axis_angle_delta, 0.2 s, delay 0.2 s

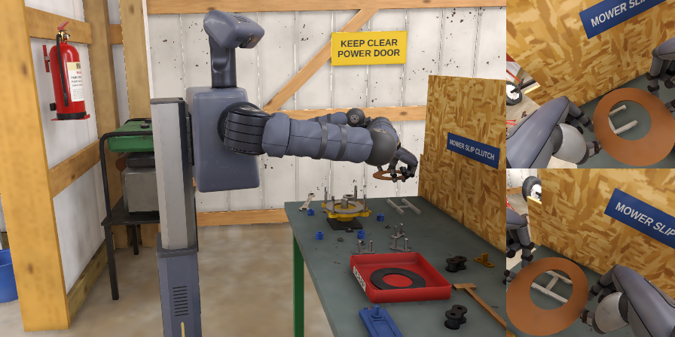R 654 76 145, 1 26 -97, 99 -15 -3, 6, tips 14 32 125, 15 61 125, 6 44 75, -10 40 66, -21 39 59. L 674 216 144, -7 -25 -97, -99 15 3, 6, tips 14 -32 125, 15 -62 125, 6 -44 74, -10 -40 66, -21 -39 59. Base. Camera -135 -1241 553, 20 95 -24, 98 -21 -3

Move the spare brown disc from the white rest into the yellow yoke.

right position: -9.2 -3.0 0.1; rotation: 0.38 0.69 0.61 0.5; gripper: 0.4; thumb: 0.4 0.2 0.0; index: 0.0 -0.1 -0.1; ring: 0.0 0.0 0.0; little: 0.0 0.0 0.0
left position: -9.2 -3.6 0.1; rotation: -0.65 0.56 -0.52 0.7; gripper: 0.5; thumb: 0.3 -0.1 0.0; index: 0.0 0.1 0.0; middle: 0.0 0.1 -0.1; ring: 0.0 0.0 0.0; little: 0.0 0.0 -0.1
base: 0.0 0.0 0.0
